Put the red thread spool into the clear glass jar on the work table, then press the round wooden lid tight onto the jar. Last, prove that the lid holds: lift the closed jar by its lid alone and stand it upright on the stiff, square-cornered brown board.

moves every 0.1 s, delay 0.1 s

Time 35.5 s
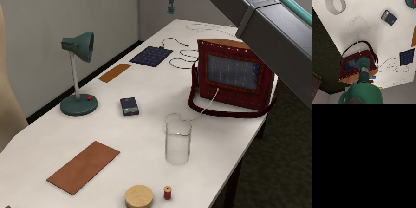C532 R510569484503599514416495554040e521531458

hold
R500503496501500501500
R500508489502500502500
R500516478504499504500
R499522470507499506500
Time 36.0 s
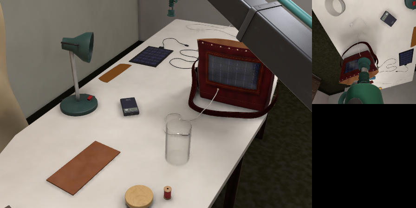C532 R510572479500599517416491553040e523534452

R499527463510499509500
R498529459513498511500
R499530458513498512500
R499530457513499513500
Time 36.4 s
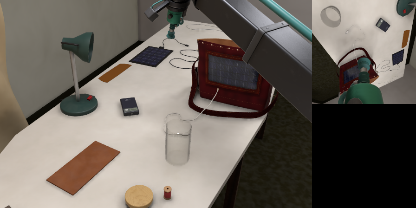C532 R509585462485593533418469548040e531548427

R498530458512499513500
R498532456511498513500
R499532456506498510500
R499533455500499506500
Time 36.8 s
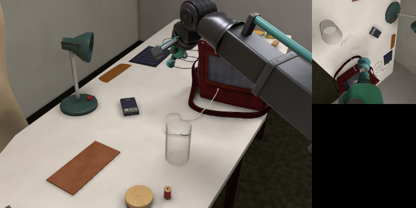C532 R509598444469583546424449540040e539565403

R498532456495499502500
R498534456490499498500
R499536457487500494500
R499538459485500491500
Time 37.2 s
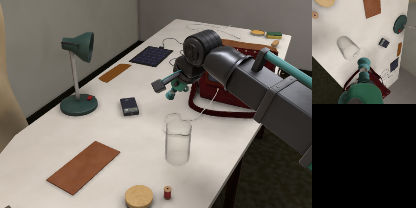C532 R508613425470589535423456546040e539576390

R499540465485500490500
R499544470485500489500
R499549475486500488500
R499550481487500488500
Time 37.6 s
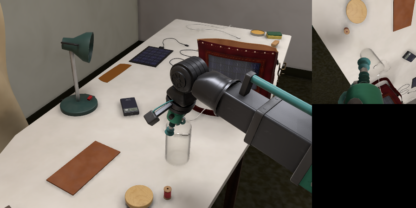C532 R507632412485598516418479553040e533588387

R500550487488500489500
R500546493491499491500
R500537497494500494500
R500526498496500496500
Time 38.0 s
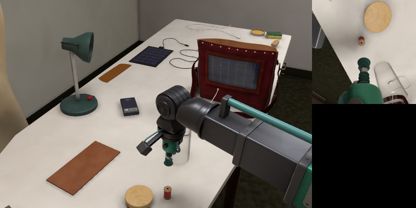C532 R507651408498600502416497554040e527603390

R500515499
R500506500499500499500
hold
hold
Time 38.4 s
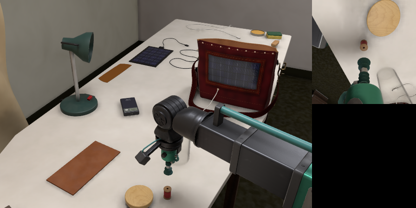C532 R507655408500600500416500554040e526607391

hold
hold
R495500505500504500500
R490501509500509500500
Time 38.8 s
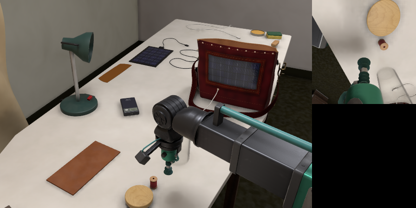C532 R507655408500600500417500556040e525607392

R488501511500512500500
R488501511500514500500
R488501511500513500500
R490501510500510500500
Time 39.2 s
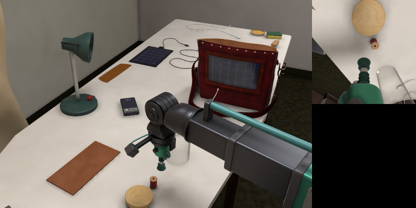C532 R502655413500600500429500570040e520607396

R494500506500506500500
hold
hold
hold
R498507502500502500460
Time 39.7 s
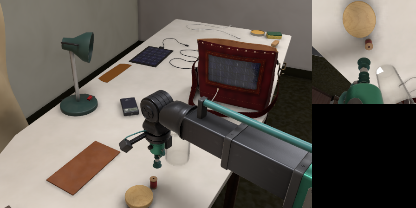C532 R500655415500600500433500574040e518607398

R495515504500504500500
R493523506500506500500
R493527506500506500500
R496526504
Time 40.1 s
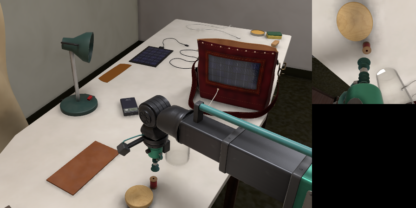C532 R498663417500600500438500578000e516615400

R499520501
R501514500
R500510500
R500505500
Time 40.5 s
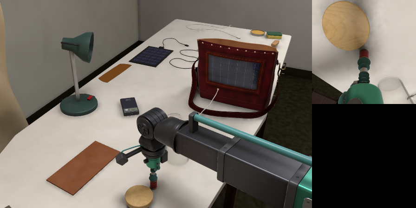C532 R497671417500600500439500579000e515620400

R500503500
hold
hold
R500496500
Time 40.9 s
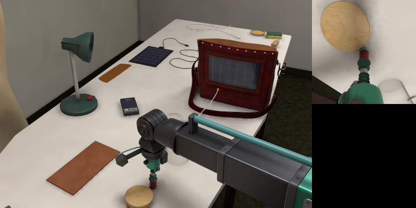C532 R497671417500600500439500579000e515620400

R500487500
R501474500
R502464502
R503457505
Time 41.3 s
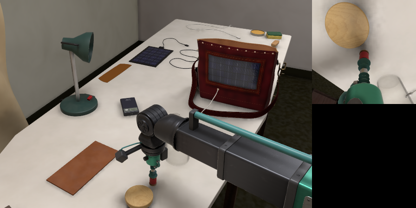C532 R497663417500600500439500579000e516612401

R505453509
R510454515
R514457521
R518465528
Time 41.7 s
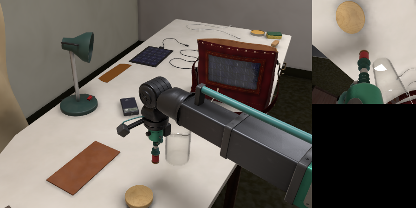C532 R501644422500600500439500579000e519596406

R521471534
R525479539
R525487539
R524493537
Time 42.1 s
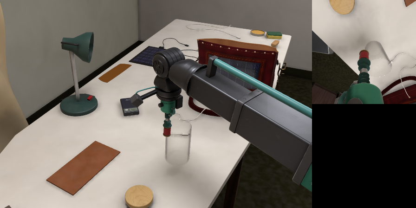C532 R510633437500600499439501579000e527587420

R520498532
R515500523
R511500516
R505500508
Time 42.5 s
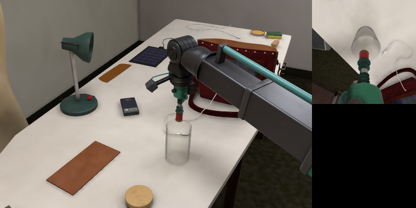C532 R518632449500600499439501579000e532587429

hold
hold
R500500500
R501502500
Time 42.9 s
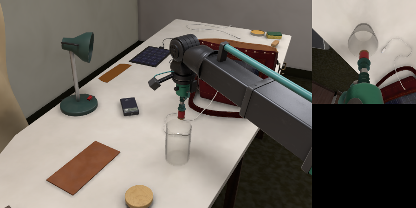C532 R519632450500600500439500579000e533587430

R500509500
R500519500
R499531499
R499540499
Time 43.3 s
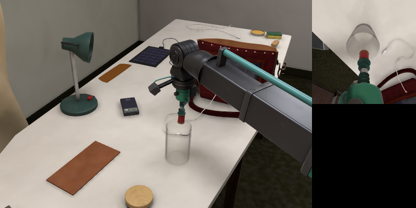C532 R518640450500600500439501579000e533593430

R500545500
R500544500
R500539500
R500533500
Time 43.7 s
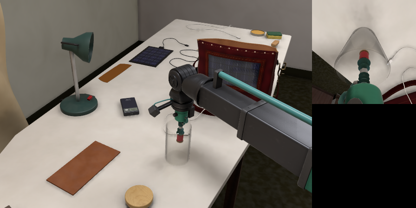C532 R518658450500600500439501579000e533609430

R500528500
R500524500
R500518500
R500513500
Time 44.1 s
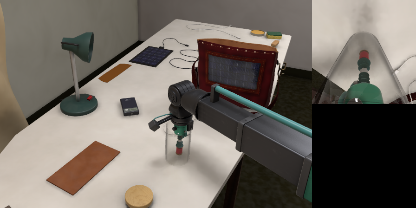C532 R518668450500600500439500579000e533618430

hold
R500502500
hold
hold
R500501500500500501530
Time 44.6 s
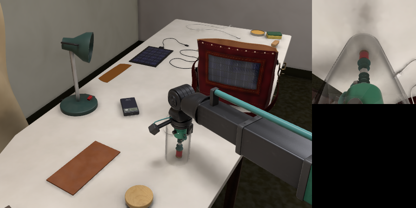C532 R518670450500600500439500579000e533620430

hold
hold
hold
hold
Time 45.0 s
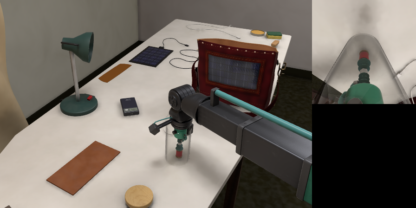C532 R518670450500600500439500579040e533620430

hold
R500496500
R500488500
R500477500
R501466500
